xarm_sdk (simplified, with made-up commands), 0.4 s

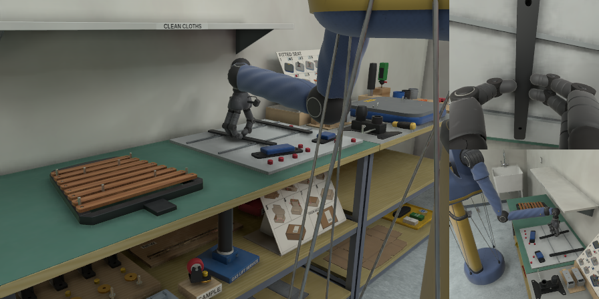R 525 -759 786, 0 0 -100, 38 93 0, 22, tips 0 -25 159, 15 20 160, -15 20 160. Base. Camera 82 763 1199, 30 -91 -28, -95 -32 0
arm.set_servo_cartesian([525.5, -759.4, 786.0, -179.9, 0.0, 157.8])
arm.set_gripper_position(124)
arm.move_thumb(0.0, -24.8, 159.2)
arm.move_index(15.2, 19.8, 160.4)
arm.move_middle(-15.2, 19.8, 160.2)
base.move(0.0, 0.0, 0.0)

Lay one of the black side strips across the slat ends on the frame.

arm.set_servo_cartesian([525.7, -759.3, 790.8, -179.9, 0.1, 157.8])
arm.set_gripper_position(41)
arm.move_thumb(0.0, -18.9, 156.2)
arm.move_index(15.2, 14.8, 158.4)
arm.move_middle(-15.2, 15.8, 158.2)
